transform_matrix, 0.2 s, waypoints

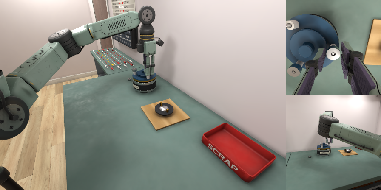R 794 -6 129, 0 -1 -100, -33 -95 0, 30. Base. Camera 319 -465 403, 58 61 -54, 71 -70 -4
matrix: 0.945 -0.327 0.002 0.794 -0.327 -0.945 -0.006 -0.006 0.004 0.005 -1.000 0.129; gripper: 0.030
base: 0.000 0.000 0.000

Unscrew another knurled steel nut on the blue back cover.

matrix: 0.673 -0.740 -0.001 0.795 -0.740 -0.673 -0.004 -0.005 0.002 0.004 -1.000 0.129
